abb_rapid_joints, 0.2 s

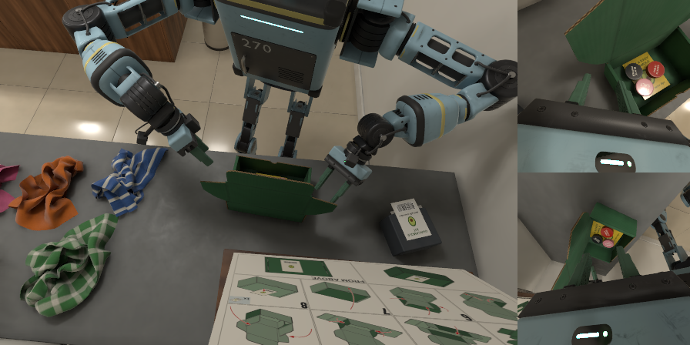R joints 108 35 -83 98 -72 70 -73, 487 -54 227, -4 52 -85, -73 -60 -33, 46. L joints 107 80 -105 137 44 -47 43, 438 279 139, 63 -27 -73, -49 -87 -10, 46. Torso joints 468. Base. Camera 806 186 896, -43 -12 -90, -34 94 3
T_ROB_R: MoveAbsJ [108.1,35.4,-83.3,98.2,-72.3,69.7,-73.1], vmax, fine, tool0;
T_ROB_R: g_MoveTo 45.6;
T_ROB_L: MoveAbsJ [106.8,80.1,-105.2,137.4,44.3,-46.7,42.7], vmax, fine, tool0;
T_ROB_L: g_MoveTo 46.3;
Set_torso [467.9];
Set_base [0.0,0.0,0.0];

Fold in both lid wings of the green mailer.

T_ROB_R: MoveAbsJ [108.0,35.5,-82.9,97.5,-70.0,65.1,-65.2], vmax, fine, tool0;
T_ROB_L: MoveAbsJ [107.5,85.8,-106.7,130.8,55.0,-32.4,18.2], vmax, fine, tool0;
